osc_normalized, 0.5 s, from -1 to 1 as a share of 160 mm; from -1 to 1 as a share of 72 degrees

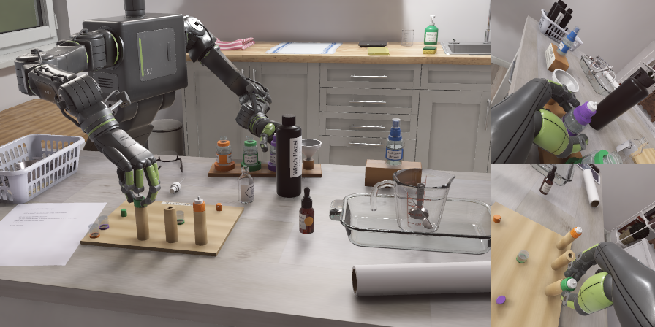R 571 -577 95, -1 -1 -100, 99 14 -1, 20, tips 15 29 124, 24 63 126, 7 65 125, -10 40 66, -22 39 60. L 584 -94 65, 41 -88 -25, -91 -42 -1, 44, tips 15 -17 124, 25 -77 126, 6 -76 125, -10 -42 56, -22 -41 51. Base. Camera 1337 -1301 512, -55 77 -32, 82 57 -3

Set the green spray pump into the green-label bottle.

[0.001, 0.002, 0.135, 0.000, 0.000, 0.004, 0.98, 0.003, 0.078, -0.022, -0.007, -0.040, -0.013, -0.006, -0.034, -0.012, 0.000, 0.000, -0.012, 0.005, 0.007, -0.013, -0.148, 0.234, 0.018, 0.000, 0.000, 0.000, -0.06, -0.005, -0.007, 0.002, -0.004, 0.009, 0.000, 0.000, 0.000, 0.000, 0.001, 0.019, 0.040, 0.000, 0.003, 0.028, 0.000, 0.000, 0.000]
